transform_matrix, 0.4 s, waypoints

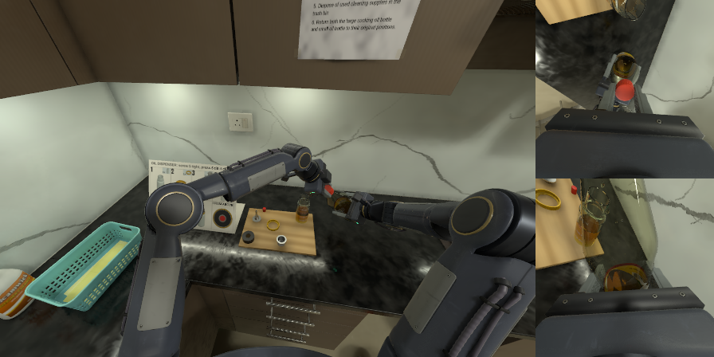R 586 -326 150, 76 37 -53, 65 -47 60, 74. L 540 -236 270, 24 -63 -74, 85 -23 47, 31. Base. Camera 61 -5 679, 80 -3 -59, -4 -100 0
right matrix: 0.030 0.646 0.763 0.586 0.804 -0.468 0.365 -0.326 0.593 0.602 -0.534 0.150; gripper: 0.074
left matrix: 0.466 0.852 0.240 0.540 0.745 -0.231 -0.626 -0.236 -0.478 0.470 -0.742 0.270; gripper: 0.031
base: 0.000 0.000 0.000

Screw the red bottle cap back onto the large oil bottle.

right matrix: 0.034 0.628 0.778 0.585 0.803 -0.480 0.353 -0.327 0.595 0.613 -0.520 0.152; gripper: 0.071
left matrix: 0.448 0.860 0.244 0.540 0.749 -0.213 -0.627 -0.236 -0.488 0.464 -0.740 0.271; gripper: 0.052
